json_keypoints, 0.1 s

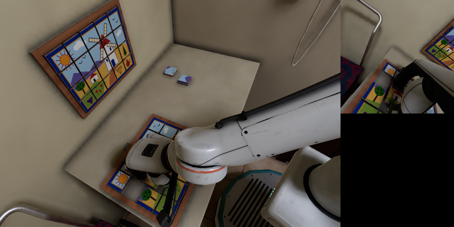R 484 353 894, 0 1 -100, 96 26 0, 50, tips 21 31 177, 34 102 178, 9 102 177, -14 61 79, -31 59 73. Base. Camera 291 413 1437, 46 -39 -79, -72 -69 -8
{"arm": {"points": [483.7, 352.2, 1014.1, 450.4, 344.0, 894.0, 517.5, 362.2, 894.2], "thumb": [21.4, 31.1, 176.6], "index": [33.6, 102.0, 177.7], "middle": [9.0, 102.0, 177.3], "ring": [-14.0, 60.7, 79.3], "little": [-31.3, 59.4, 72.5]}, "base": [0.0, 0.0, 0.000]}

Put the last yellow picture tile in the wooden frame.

{"arm": {"points": [484.3, 352.2, 1011.3, 457.6, 345.8, 891.3, 510.2, 360.3, 891.3], "thumb": [22.4, 48.2, 173.5], "index": [33.2, 94.4, 176.7], "middle": [8.9, 94.7, 175.2], "ring": [-14.4, 60.3, 79.3], "little": [-30.4, 59.0, 72.9]}, "base": [-0.2, -0.2, 0.000]}
